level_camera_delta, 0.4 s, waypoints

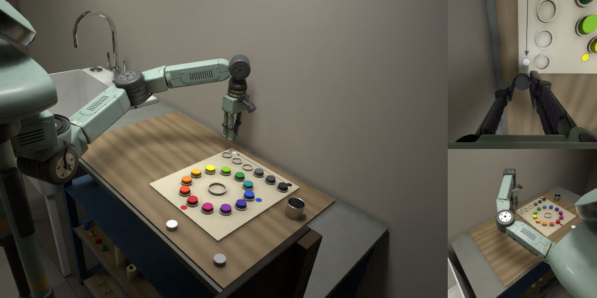R 83 595 1124, 0 100 0, -71 0 -70, 28. Base. Camera 678, 5 51 86, 100 -9 0

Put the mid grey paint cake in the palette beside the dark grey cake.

R540500410499499499492 B500500500
